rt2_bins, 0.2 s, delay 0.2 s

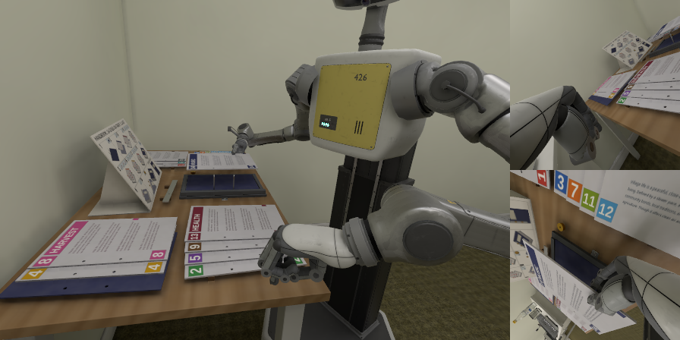R 133 -578 862, 61 78 12, 22 -2 -98, 0, tips 18 49 133, 25 64 134, 9 62 134, -11 47 60. L 515 196 873, 23 -29 -93, -57 73 -37, 0, tips 22 -48 87, 19 -51 134, 6 -47 80, -11 -43 72. Base. Camera 760 449 1180, -57 -76 -31, -81 58 6

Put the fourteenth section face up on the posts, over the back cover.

0 128 130 129 126 129 128 255 128 128 128 128 128 128 128 128 128 128 128 128 128 128 128 128 128 128 255 128 128 128 128 128 128 128 128 128 128 128 128 128 128 128
